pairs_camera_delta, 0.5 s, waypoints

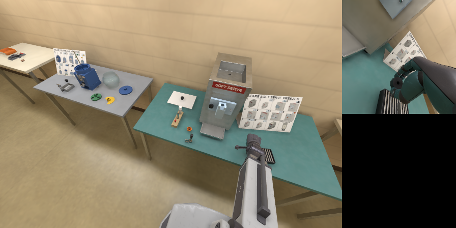R 538 198 935, 31 47 83, 35 -87 35, 26, tips 16 25 122, 24 66 123, 6 66 123, -8 28 65, -17 31 56. Base. Head 21 48. Camera 961, 0 -66 -75

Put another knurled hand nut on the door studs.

position x=-22 y=-67 z=-2 rotation rx=+14.9 ry=+6.2 rz=-14.0 grip=-16 thumb thumb_x=+1 thumb_y=+22 thumb_z=-8 index index_x=-2 index_y=-11 index_z=-2 middle middle_x=-1 middle_y=-13 middle_z=-5 ring ring_x=+0 ring_y=+0 ring_z=-1 little little_x=+0 little_y=+0 little_z=+1 | base forward=+0 left=+0 turn_left=+0.0
